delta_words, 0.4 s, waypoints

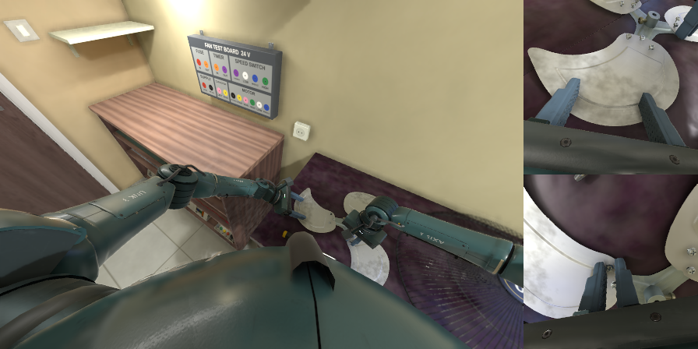R 320 626 242, -1 100 0, -62 0 78, 12. L 161 627 374, 83 56 -5, -6 0 -100, 72. Base. Head 11 49. Camera 1394, 0 75 66, 100 0 0

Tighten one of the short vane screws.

R right 5 down 2 near 1 tipaway 0 close 1 L left 4 down 18 near 2 tipleft 2 open 1 B500500500 E500499
